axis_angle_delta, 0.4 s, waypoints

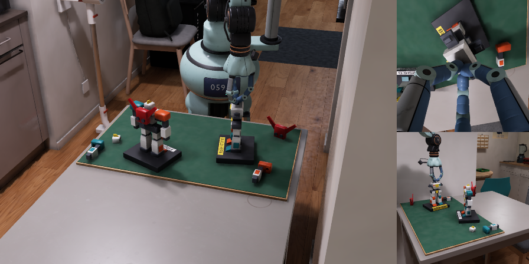R 455 19 958, 1 0 -100, 93 37 1, 2, tips 0 -8 146, 1 3 143, -14 8 144. Base. Camera 1769 -139 1603, -86 2 -50, 3 100 0

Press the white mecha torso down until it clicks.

position: 0.0 -0.2 -1.8; rotation: -0.38 0.92 -0.04 0.4; gripper: 0.0; thumb: 0.0 0.6 -0.3; index: -0.4 -0.4 -0.1; middle: 0.1 -0.1 0.0
base: 0.0 0.0 0.0
